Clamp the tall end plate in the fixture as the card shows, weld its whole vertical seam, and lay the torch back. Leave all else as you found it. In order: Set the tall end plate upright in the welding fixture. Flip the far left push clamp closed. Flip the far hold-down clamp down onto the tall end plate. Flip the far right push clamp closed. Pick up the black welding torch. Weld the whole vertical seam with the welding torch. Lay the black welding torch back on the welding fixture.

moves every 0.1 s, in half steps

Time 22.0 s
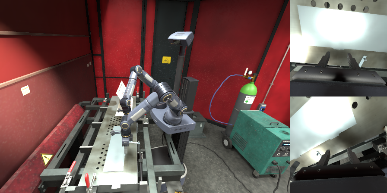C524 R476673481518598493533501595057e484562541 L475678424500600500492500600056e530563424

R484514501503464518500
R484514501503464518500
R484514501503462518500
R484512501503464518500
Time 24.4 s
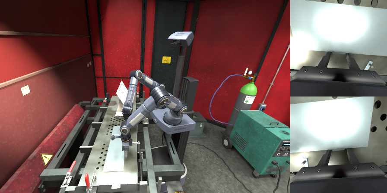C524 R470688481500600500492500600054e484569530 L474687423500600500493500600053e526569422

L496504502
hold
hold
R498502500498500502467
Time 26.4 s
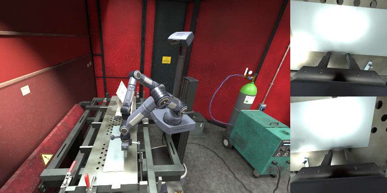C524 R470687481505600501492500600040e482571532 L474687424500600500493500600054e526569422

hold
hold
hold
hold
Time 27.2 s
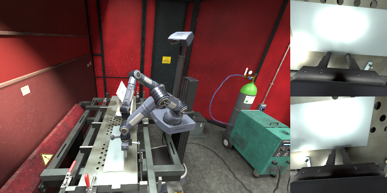C524 R470685481507600500492500600021e481570533 L474687423500600500493500600053e526569422

hold
hold
R500498502500500500534 L504498502
L508496502500498500500
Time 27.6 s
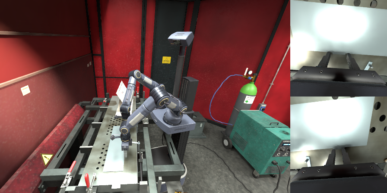C524 R470685481507600501492500600021e481570533 L474687424500600500493500600053e526569422

R504502502500500504500 L510496502
R506504502500500508500 L508498502
R506506502500500510500 L506502502
R506506504498500510500 L502506502
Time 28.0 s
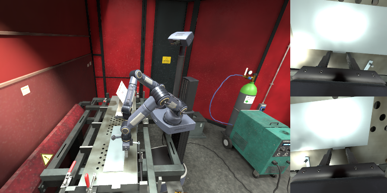C524 R471686481502600500492500600054e483569532 L475687423500600500492500600053e526568422

R504510504
R500510502500500502500 L498502502
R496508502 L496502502
R496504502 L494502502
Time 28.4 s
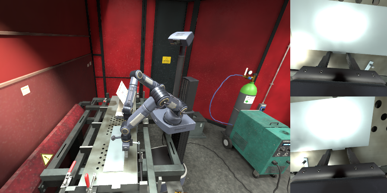C524 R471688481500600500492500600055e484569530 L475688423500600500492500600053e526569422

R496504502
hold
hold
R498504502500500500466
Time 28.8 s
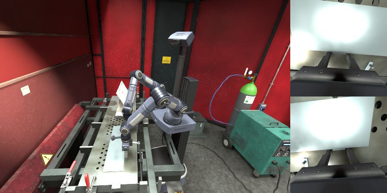C524 R470688481500600500492500600055e484570530 L475688423500600500492500600053e525570422

hold
hold
hold
hold
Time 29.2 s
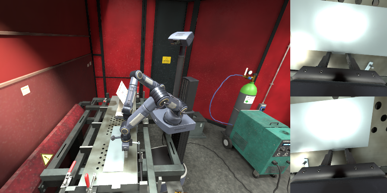C524 R470688481500600501492499600040e484570530 L475688423500600500492500600053e525570422

hold
hold
hold
hold
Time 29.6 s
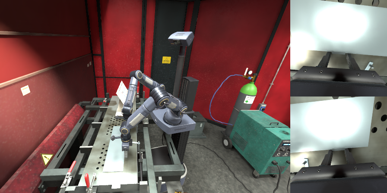C524 R470688481500600500492500600040e484570530 L475688423500600500492500600053e525570422

hold
hold
hold
hold
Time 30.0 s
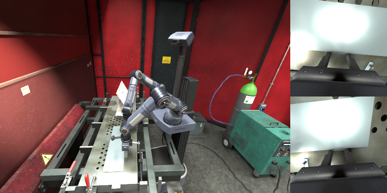C524 R470688481500600500492500600040e484570530 L474688423500600500492500600053e525570422

R500498504498500496500
R500492504500500494500
R500488504500500490500
R502482502500500490500
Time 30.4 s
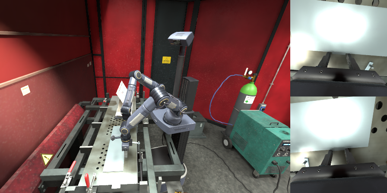C524 R470687481505600501492500600040e482571532 L474688423500600500492500600053e526569422

R502484502
hold
hold
L502502502500500500467
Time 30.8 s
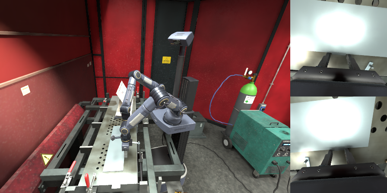C524 R470686481507600501492500600040e481571533 L474688423500600500492500600053e526569422

hold
R500494502500500500500
hold
hold
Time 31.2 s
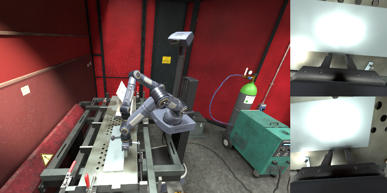C524 R470686481507600501492500600040e481571533 L474688423500600500492500600042e526570422

L502502502
hold
hold
R502494502500500500514
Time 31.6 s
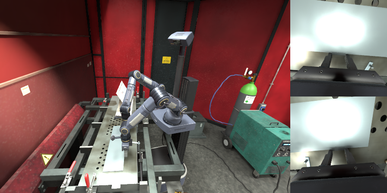C524 R470686481507600501492500600040e481571533 L474688423500600500492500600042e526570422

R502494502500500500508
hold
hold
hold
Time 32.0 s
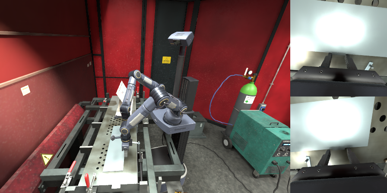C524 R470685481507600501492500600049e481570533 L474688423500600500492500600042e525570422

hold
hold
hold
hold
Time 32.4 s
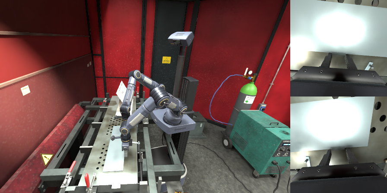C524 R470685481507600501492500600048e481571533 L474688423500600500492500600042e525570422

hold
R506486502
R516464505
R528444495496504500500 L502498502
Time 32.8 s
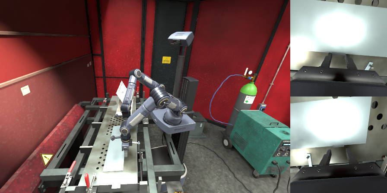C524 R472681481507600500492500600048e482568534 L474688423500600500492500600042e526570422

R537436479488510498500 L502488502500500496500
R535444461482516497500 L500478502500500490500
R526464449478522495500 L498468502500500488500
R518478439474526495500 L494462502500500486500
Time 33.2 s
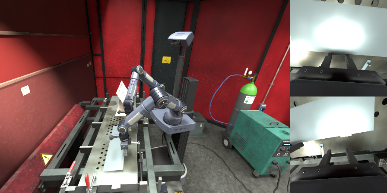C524 R478671472509599486505513599048e486561538 L474684424507600501492500600042e525570423

R514484438472528495500 L492454502500500486500
R512484442472526495500 L490454502500500486500
R508480442472526497500 L488454502501500484500
R504480446474528497500 L486460502501500484500
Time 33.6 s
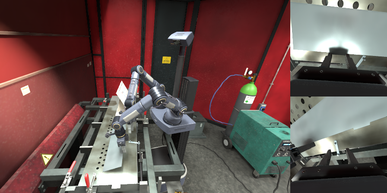C524 R480668460507594466524531592048e486561538 L472677423520598502492500600042e523570424

R504478448474528497500 L484460501501500484500
R502478452474528497500 L482462501501500484500
R498476456474528497500 L482464501501500484500
R495476458474530497500 L482468501500500486500
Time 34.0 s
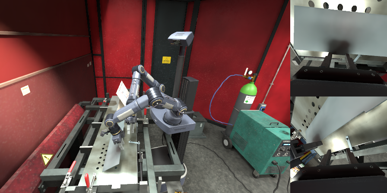C524 R480664449500586449542546578048e489560536 L469670423532595503492500600042e518573427

R493478462476530499500 L484472501500498488500
R491480470476530501500 L488480502500498492500
R491482476478530501500 L494488502
R491482482478532501500
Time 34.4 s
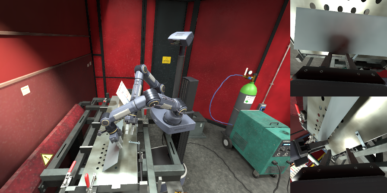C524 R477660442488577437557557559048e495557532 L467667423537593503492500600042e514576429

R491482484478532501500
R490484490478532501500
R490488500478532503500
R490492510482532505500e549496468
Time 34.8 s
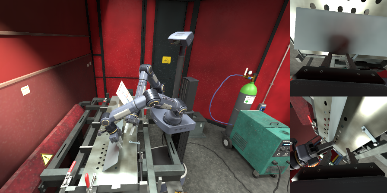C524 R475657441472566430567565535048e505555526 L467667423537593503492500600042e514575429

R489496522486532508500e553498468
R485500533488534508500e563498464
R484502545492536512500e573502461
R484502547496532512500e569504464
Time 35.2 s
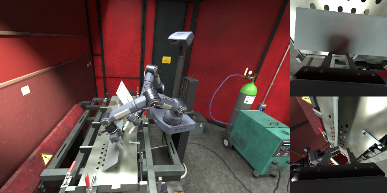C524 R472657448452558435569571513048e517554519 L467667423537593503492500600042e514576429

R486504548500528512500e561506470
R491502536500518508500e541506479
Re520504489
hold
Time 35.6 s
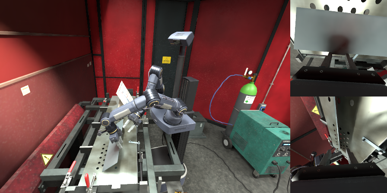C524 R470658453443556440567574505048e526555515 L467667423537593503492500600042e514576429

R502498502500502500500
hold
hold
hold
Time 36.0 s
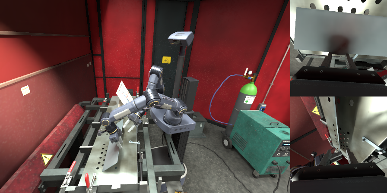C524 R470658453442556441567574505048e527555515 L467667423537593503492500600042e514575429

R492510492500500500482
R481520477
R471532467
R467534461
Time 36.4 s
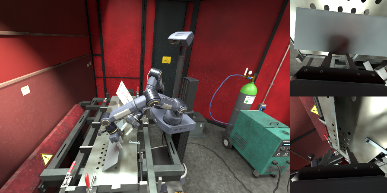C524 R466663447442556441567574505046e525559511 L467667423537593503492500600042e514575429

R469534467
R471530475
R476524487500502500500
R482516493
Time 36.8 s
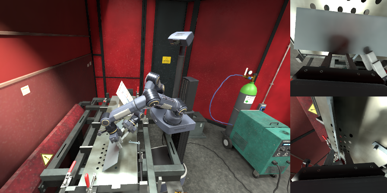C524 R460669442442556441567574505030e520567506 L467667423537593503492500600042e514575429

R492506498
hold
R502498502
hold
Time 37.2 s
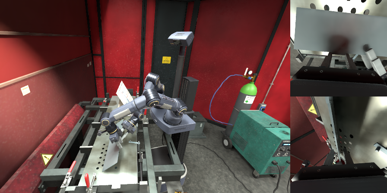C524 R459670442442556441567574505030e520568505 L467667423537593503492500600042e514575429

R500498502500500502470
hold
hold
R502498504
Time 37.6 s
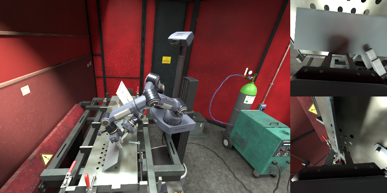C524 R459670442441556441566575505028e520569505 L467667423537593503492500600042e514575429

hold
hold
hold
hold
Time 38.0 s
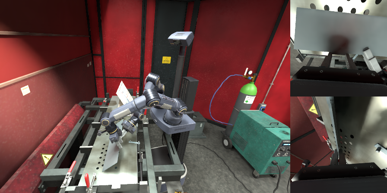C524 R459669442441555441566575505003e520569505 L467667423537593503492500600042e514575429

hold
hold
L502500504500500502514
hold
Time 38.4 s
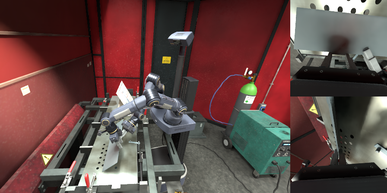C524 R459670442440555441565576505003e520569505 L467667423536593503492500600042e514575429

hold
L500498504
hold
hold
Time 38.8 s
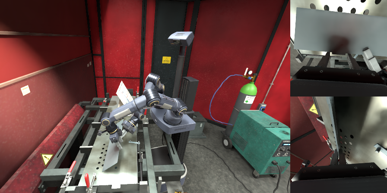C524 R459670442440555441565576505003e521569505 L467667423536593503493500600056e514575429

hold
hold
hold
hold
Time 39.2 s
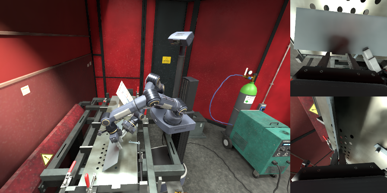C524 R459670442440555441565576505003e521569505 L467667423536593503493500600056e514575429

L496484502
L486460502
L478436489494498502500
L477424471484496501500
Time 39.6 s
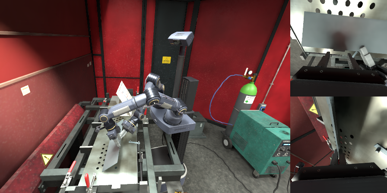C524 R459670442441555441565576505003e521569505 L463659421535594501492502600056e514574430

R498496502500500492500 L484428449474494505500
R490490502501500482500 L496450434468494507500
R482484501501500470500 L507470424462494507500
R476480499501500462500 L507476422460494507500e508478514
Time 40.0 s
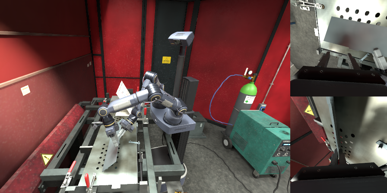C524 R457667442448563442574567505003e515566509 L463650407532593480487525596056e516569432

R470478499501500458500 L505470424460496509500e509476516
R466480499502500456500 L507466422462496511500e512476512
R466482499502500456500 L507462424462498511500
R464486499501500458500 L505458424462498513500
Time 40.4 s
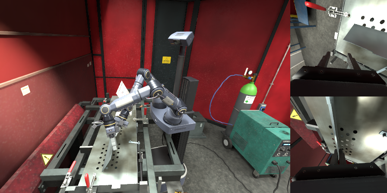C524 R450663441468576443590543506003e500563521 L463643391526586456482549585056e519564435

R466484499501500460500 L502454428462500513500
R468480499501500462500 L503450426461500515500
R478464499501500474500 L498446432463502515500
R492440502 L498442434463504517500
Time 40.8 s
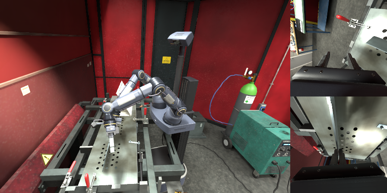C524 R444660441488583446598520508003e490567526 L463633376517574435476567570056e522559437

R498410504498502498500e526462513 L496438440463506517500
R500388510496504502500 L494436446463508517500
R497384520496506498500 L488436450465512519500
R493384532496510496500 L482438455467514519500
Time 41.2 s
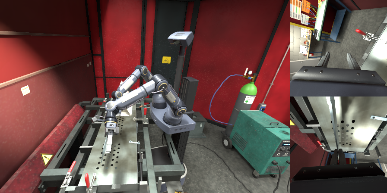C524 R444640444487583446598517504003e496558530 L461621364504557418471579554056e525555439

R489382540496512496500 L475438461469518519500
R491378542496512494500 L469440469471520519500
R493378542496512494500 L465442479473524521500
R493380542496512494500 L458446489477528521500
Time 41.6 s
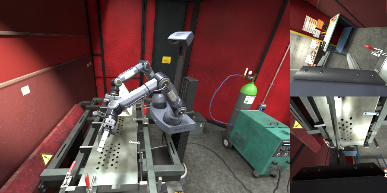C524 R442618452487584447599512495003e501549538 L454609357484539409466584542056e528552440

R490378544496512494500 L452452498481530519500
R491380542496512494500e519478525 L448460508485532518500
R490382546496514494500 L443470520489536516500
R490386550496516494500 L441480532494538514500
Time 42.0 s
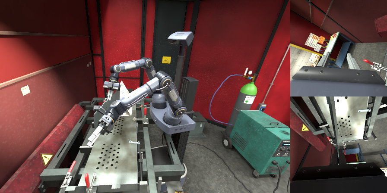C524 R440596461487584448599505485003e505544544 L442602359459528413466584543056e530550441

R486392564496522494500 L439490542498538512500
R481404577496526496500 L440500550504538508500
R479418593496530496500 L442510560508540504500
R478436601496532498500 L446516566510538500500
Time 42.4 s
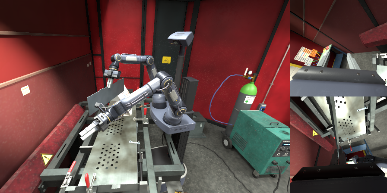C524 R437581474482584449595502469003e509539553 L431602368438527426473581552056e531550439

R476454609498536498500 L449526572512538498500
R474470615498538500500 L453536576516536497500
R476484615498538500500 L461542579518534493500
R474490617500538500500e528486545 L467548583520534489500
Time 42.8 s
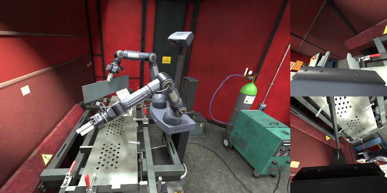C524 R430575499467584456580500441003e515534565 L420611385422538450494575566056e532551437

R476494617500538500500e527488537 L473550587520534487500
R478496613500536500500 L481552585521530485500
R476496617500538500500 L485556588523530483500
R476494619500540498500 L489550592523530483500
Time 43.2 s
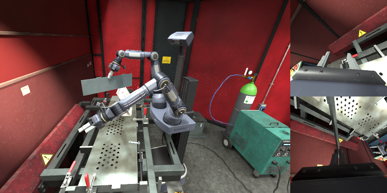C524 R424576523457584467561500421003e521532574 L415622402418552475517563576056e528552440

R478494613500538500500 L495548590523528483500
R478494615500538502500 L499548594523528483500
R480494611500536500500 L503542594523528485500
R480494613500538500500 L507542594523528483500
